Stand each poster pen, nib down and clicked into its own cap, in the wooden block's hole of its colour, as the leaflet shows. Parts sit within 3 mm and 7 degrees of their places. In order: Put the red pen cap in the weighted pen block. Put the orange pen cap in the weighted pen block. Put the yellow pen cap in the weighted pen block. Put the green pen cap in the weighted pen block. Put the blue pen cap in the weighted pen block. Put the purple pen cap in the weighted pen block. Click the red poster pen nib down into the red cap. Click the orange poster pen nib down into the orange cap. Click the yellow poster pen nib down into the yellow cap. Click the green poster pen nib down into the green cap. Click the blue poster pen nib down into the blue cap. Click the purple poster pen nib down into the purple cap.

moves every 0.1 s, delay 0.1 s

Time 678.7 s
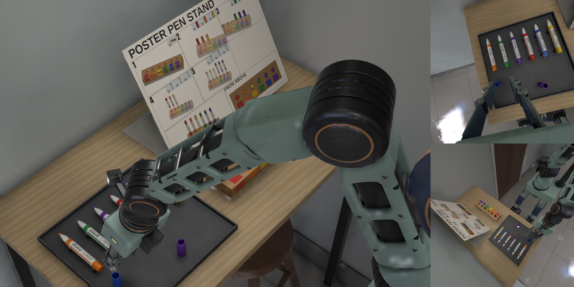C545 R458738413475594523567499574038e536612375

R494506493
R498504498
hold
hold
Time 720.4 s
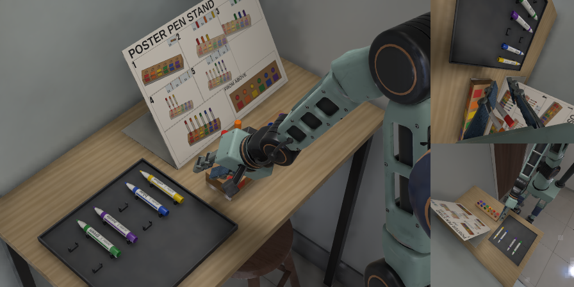C545 R496736467453576545413452490028e556610399

R464512506525466483500
R465513506524467483500e453515498
R471513505520473486500e453516492
R478511502515480490500e461515491
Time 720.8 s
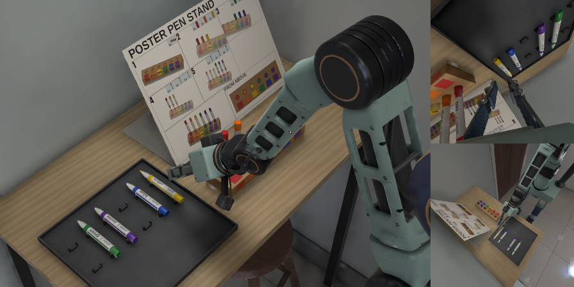C545 R483741469450573547420482442028e543614400

R488509502510487494500e472512493
R494507501505494497500e483508495
R498504500e491504498
Re497501499
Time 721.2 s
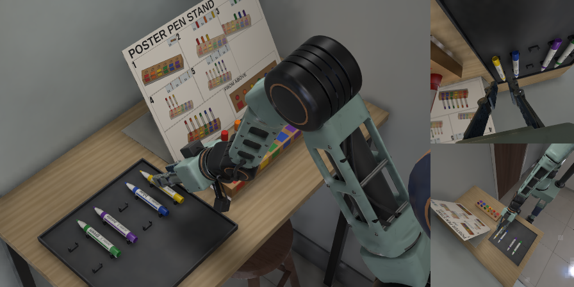C545 R476745470447571547434500425028e530619397

hold
hold
hold
R500504500
R500509500
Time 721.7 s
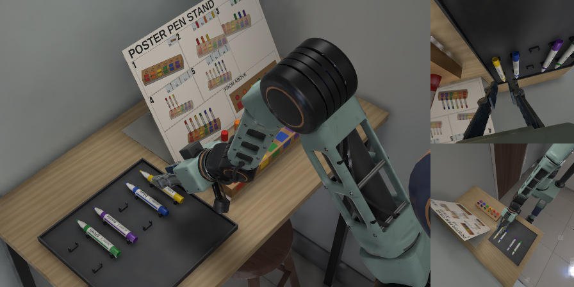C545 R476746470447571547434500425028e529620397

R500515500
R500519500
R500517500
R500511500
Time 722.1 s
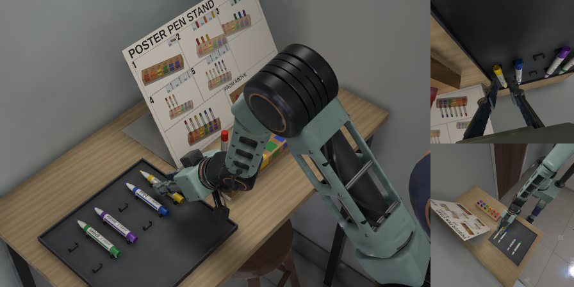C545 R476752470447571547434500425028e524623399

R500505500
hold
hold
R500500500500500500472
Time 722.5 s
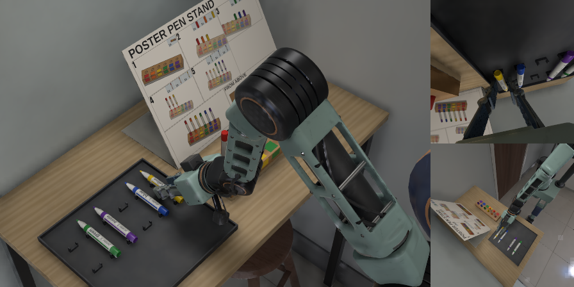C545 R476754470447571547434500425028e522626400

hold
hold
hold
R501500500
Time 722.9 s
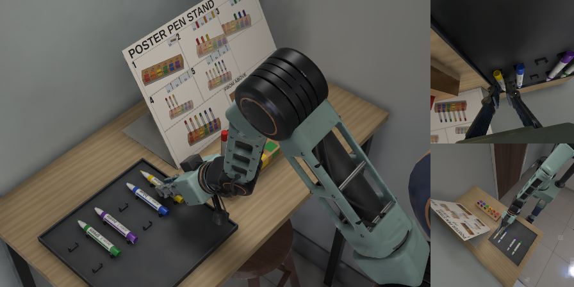C545 R476754470447571547434500425014e522626400

hold
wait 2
R501496500
R503490500501499499500
R509483499503493495500
